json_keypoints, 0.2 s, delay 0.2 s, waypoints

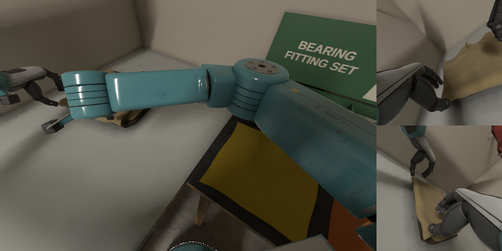R 556 147 937, 27 8 -96, 93 23 28, 38, tips 15 21 124, 21 74 125, 4 74 125. L 656 315 937, 27 -8 -96, -91 29 -28, 41, tips 15 -19 124, 22 -75 126, 5 -75 125. Base. Head -12 50. Camera 191 -16 1247, 63 -13 -77, -21 -98 0
{"right": {"points": [523.5, 138.1, 1052.1, 529.2, 140.8, 928.7, 583.5, 154.1, 945.3], "thumb": [15.0, 20.6, 124.2], "index": [20.7, 73.7, 125.3], "middle": [4.0, 74.1, 125.1]}, "left": {"points": [623.7, 324.6, 1052.0, 628.6, 323.7, 928.3, 684.2, 306.1, 945.6], "thumb": [15.2, -19.0, 124.4], "index": [21.5, -74.8, 125.5], "middle": [4.6, -75.0, 125.5]}, "base": [0.0, 0.0, 0.000], "head": [-0.208, 0.873]}

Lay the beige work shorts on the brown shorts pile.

{"right": {"points": [503.6, 92.0, 1069.0, 518.0, 99.2, 946.3, 569.9, 120.0, 968.4], "thumb": [15.1, 19.3, 124.2], "index": [20.6, 74.2, 125.3], "middle": [4.0, 74.5, 125.1]}, "left": {"points": [566.7, 332.4, 1068.8, 581.5, 329.1, 946.0, 636.4, 315.1, 968.0], "thumb": [15.0, -19.2, 124.4], "index": [21.6, -75.4, 125.7], "middle": [4.6, -74.9, 125.5]}, "base": [-0.5, 0.4, 0.000], "head": [-0.208, 0.871]}
